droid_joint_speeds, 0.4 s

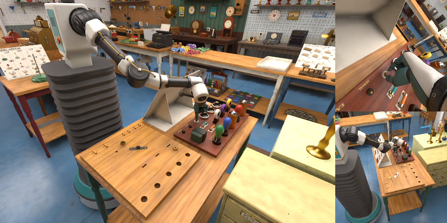R joints 16 48 56 76 -64 -64, 411 -567 38, -4 -4 -100, 87 49 -5, 5, tips 14 31 125, 18 58 126, 7 45 69, -10 42 62, -21 40 56. Torso joints 445. Base. Camera -309 -1099 597, 57 64 -51, 75 -66 1

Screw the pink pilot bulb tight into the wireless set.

[0.00, 0.00, 0.00, 0.00, 0.00, 0.00, 0.90, -0.003, -0.037, 0.005, -0.006, 0.036, 0.008, 0.000, 0.000, 0.000, 0.000, 0.000, 0.000, 0.000, 0.000, 0.000, 0.000, 0.000, 0.000, 0.000]
